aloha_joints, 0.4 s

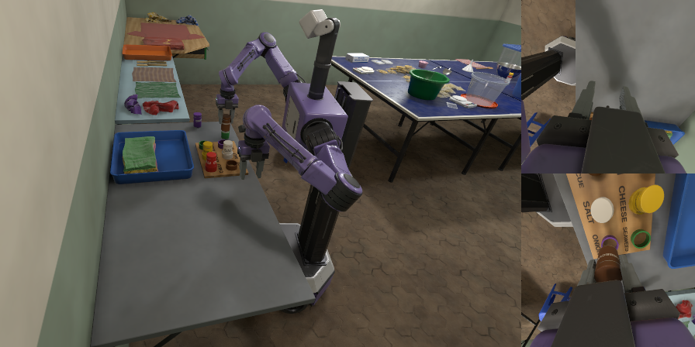R joints 144 46 47 125 -36 -87 -15, 399 -176 944, 0 -1 -100, 98 18 0, 42. L joints 153 91 52 135 54 140 -86, 330 328 992, 0 0 -100, 98 18 0, 47. Torso joints 664. Base. Camera 471 1236 1632, -16 -81 -57, -99 11 11
[2.676, 1.595, 0.907, 2.351, 0.936, 2.438, -1.510, 0.50, 2.505, 0.808, 0.816, 2.177, -0.627, -1.511, -0.264, 0.45, 0.664, 0.000, 0.000, 0.000]

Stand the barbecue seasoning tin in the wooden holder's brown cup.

[2.677, 1.596, 0.907, 2.351, 0.936, 2.438, -1.511, 0.50, 2.448, 0.501, 0.951, 2.107, -0.551, -1.364, -0.145, 0.39, 0.664, 0.000, 0.000, 0.000]
